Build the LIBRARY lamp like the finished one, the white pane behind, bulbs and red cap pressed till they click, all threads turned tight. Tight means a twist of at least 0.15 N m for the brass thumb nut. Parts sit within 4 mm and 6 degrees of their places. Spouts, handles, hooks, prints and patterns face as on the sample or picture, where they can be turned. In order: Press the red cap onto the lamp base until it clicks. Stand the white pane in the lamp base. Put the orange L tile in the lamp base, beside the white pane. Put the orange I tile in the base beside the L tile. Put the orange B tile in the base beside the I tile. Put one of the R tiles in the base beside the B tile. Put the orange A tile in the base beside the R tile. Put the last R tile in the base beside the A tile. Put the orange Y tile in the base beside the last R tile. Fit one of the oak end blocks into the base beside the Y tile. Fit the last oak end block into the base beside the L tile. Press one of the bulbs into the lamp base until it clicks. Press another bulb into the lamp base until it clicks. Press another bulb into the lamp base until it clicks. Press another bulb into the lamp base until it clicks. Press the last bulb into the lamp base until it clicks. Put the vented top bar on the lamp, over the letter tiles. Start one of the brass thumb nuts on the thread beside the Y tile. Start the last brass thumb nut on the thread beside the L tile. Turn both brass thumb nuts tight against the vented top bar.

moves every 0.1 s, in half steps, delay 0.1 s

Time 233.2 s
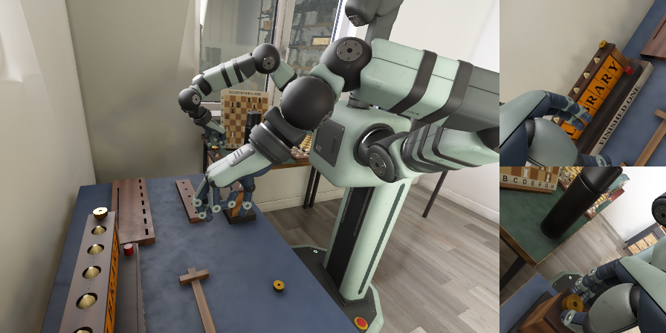C524 R474581472496600508590500543016t513525604i520553606m506553606r491536547e514503473 L496560337500600500597500523039t512487604i520435605m505435605r492466555e586509329

L548580532500508500500t501500500i500501500m500501500
L564572532500514500500t500499500m500501500e543572467
L571568531500520500500t500494499i499504499m500504499r500500499e547592468
L573568532500536500500t500499500i500501500m500501500r500500501e556610473
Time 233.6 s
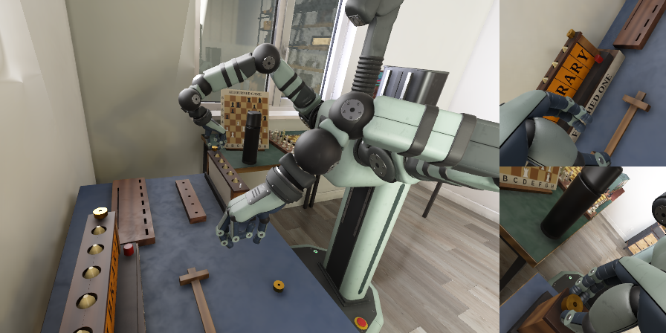C524 R474581472496600507590500543016t513525604i520553606m506553606r491536547e514503473 L506577343500600500599500515035t513485604i520437605m505437605r492466555e591522323

L571564529500550500500m500499500r500500501
L563558524500560500500
L550552521500566500500
L538548515498570500500
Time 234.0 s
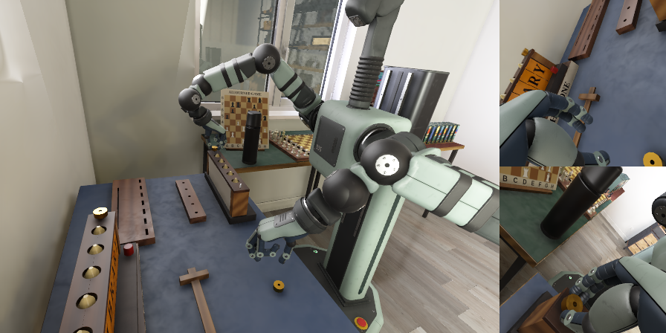C524 R475581472496600507590500543016t513525604i520553606m506553606r491536547e514503473 L520591349500600500597500477034t513484604i520438605m505437605r492466556e604546319

L531544512498570500500r500500499
L523542509498566500500
L515540506500560500500
L510536503500542500500
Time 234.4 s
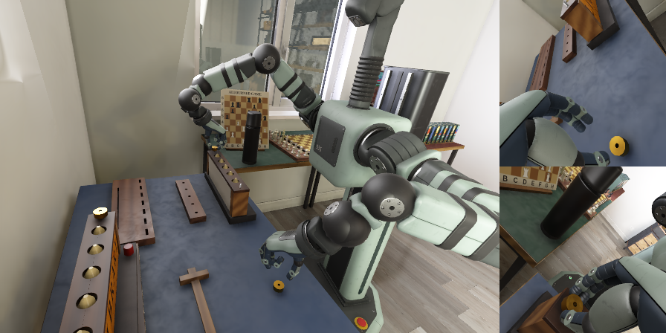C524 R474581472496600507590500543016t513525604i520553606m506553606r491536547e514503473 L526601351500600500574500433034t513484604i520438605m505437605r492466555e607553320

L504528502498522502500
L502516502
Rt501514496m499495498 L502504502500502500500
hold
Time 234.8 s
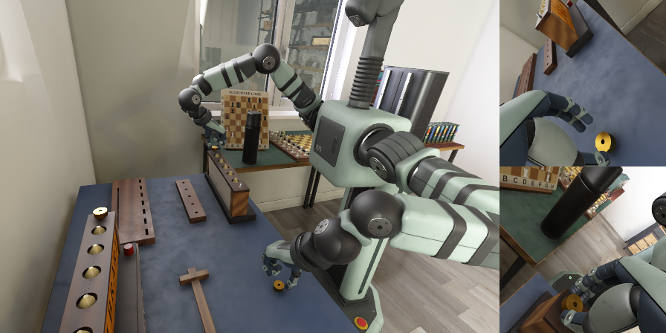C524 R474581472496600507590500543016t513525604i520553606m506553606r491536547e514503473 L527606351499600499563500422034t513484604i520438605m505437605r492466555e605550319

hold
L502510500
L502522500
L500524500
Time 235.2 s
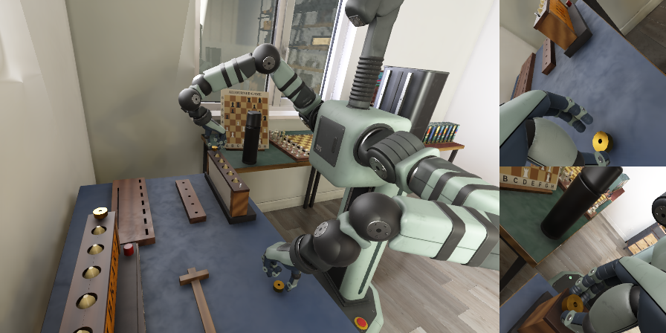C524 R474581472496600507590500543016t512525604i520553606m505553605r491536547e514503473 L527608351500600500563500422034t513484604i520438605m505437605r492466555e605550319

L500516502
L502508502
hold
hold
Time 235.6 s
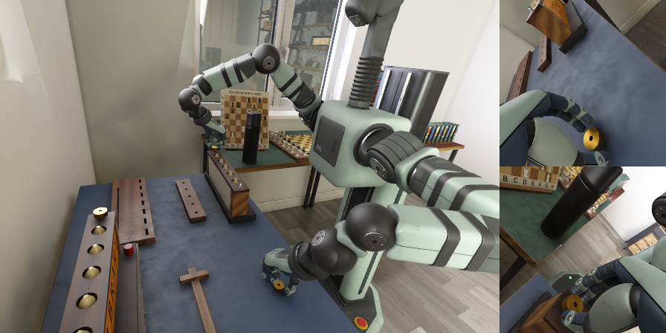C524 R474581472496600507590500543016t512525604i520553606m505553605r491536547e514503473 L527611351500600500563500422034t513484604i520438605m505437605r492466555e605550319

hold
Lt500497500i500503500m500503500
Lt500495500i500505500m500505500
Li500505500
Lt500496500i500505500m500505500
Lt500496500i500505500m500505500
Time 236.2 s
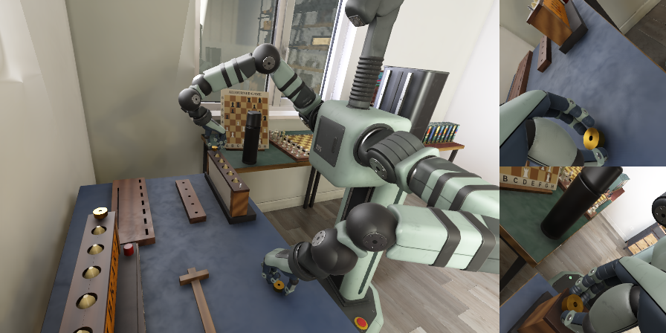C524 R474581472496600507590500543016t512525604i520553606m505553605r491536547e514503473 L527611351500600500563500422025t513480604i520443605m505442605r492466555e605550319

Lt500496500i500505500m500505500
Lt500496500i500505500m500505500
Lt500501500i500505500m500502500
Lt500495499i499502499m500501499
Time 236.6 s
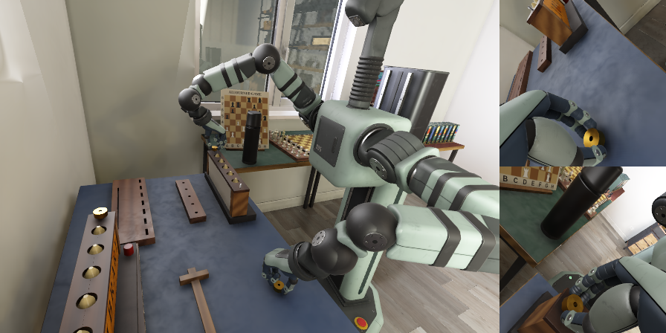C524 R474581472496600507590500543016t512525604i520553606m505553605r491536547e514503473 L527611351500600500563500422018t513477605i520447606m505447606r492466555e605550319

Lt501489497i499503498m500503498r500500498
Lt501483495i499505498m500505498
Lt501486496m500506498r500500497
L500494502i499507498m500507498
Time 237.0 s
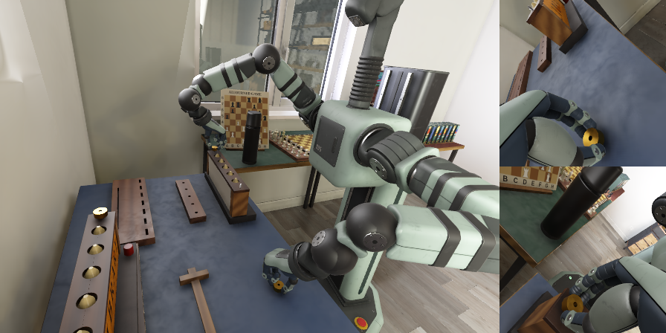C524 R474581472496600507590500543016t512525604i520553606m505553605r491536547e514503473 L527611351500600500563500422016t513475604i520447605m505446605r492466553e605550319

L500486502r500500498
L502480502m500507497r500500498
L502480502
L502484502t501487496r500500498
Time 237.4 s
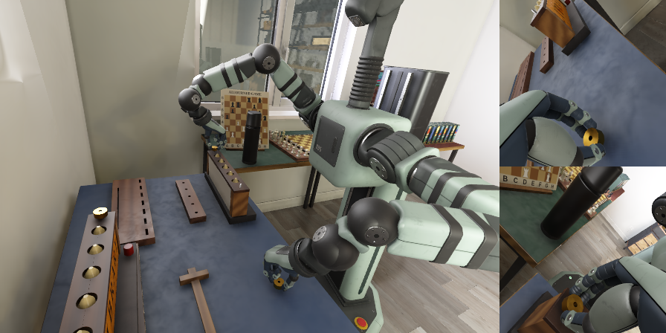C524 R474581472496600507590500543016t512525604i520553606m505553605r491536547e514503473 L527608351500600500563500422016t513475604i520448605m505447605r492466551e605550319

hold
Lr500499498
hold
hold
L488490513500490500500
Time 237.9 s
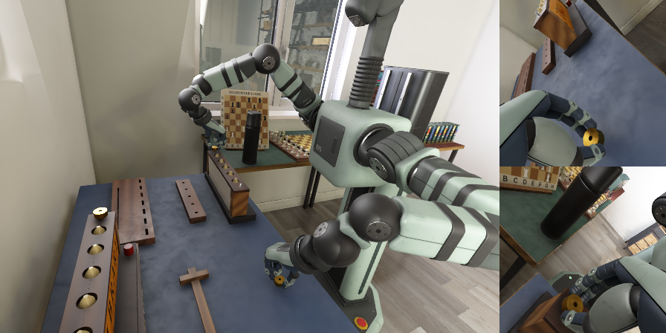C524 R474581472496600507590500543016t512525604i520553606m505553605r491536547e514503473 L527607351500600500563500422016t513475604i520448605m506447605r492465548e605550319

L472480527500478500500r500499499
L456468543498462502500
L444460555498446502500
L441454563500434500500
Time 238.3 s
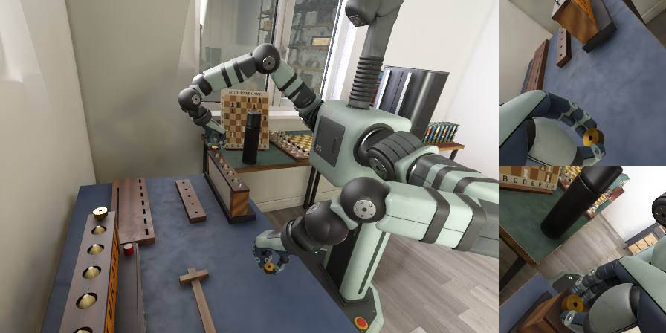C524 R474581472496600508590500543016t512525604i520553606m505553605r491536547e514503473 L520602357500600499578499437016t513475604i520448605m506447605r492464547e602545319

L443454565500428500500e409400517
L451456566502430502500e397392535
L459458565502432502500e385384560
L468458562502434502500
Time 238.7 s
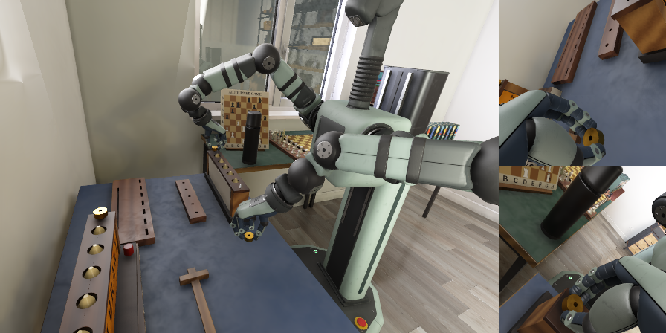C524 R474581472496600508590500543016t512525604i520553606m505553605r491536547e514503473 L510595370501600498597499477016t513475604i520448605m506447605r492464547e583524323

L473460565502436502500
L477460570502434502500
L482458576500428502500
L489456585500426502500
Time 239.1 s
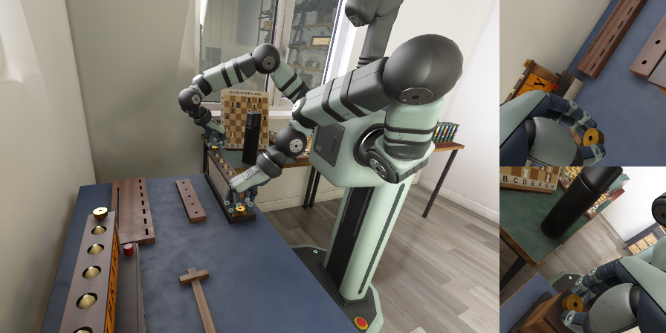C524 R474581472496600508590500543016t512525604i520553606m505553605r491536547e514503473 L503587383500600499597500525016t513475604i520448605m506447605r492464547e560499347

L496454594500426500500e463448677
L502460593502434500500e484466659
L505470585500446502500e495484632
L506490561500464500500e500496597
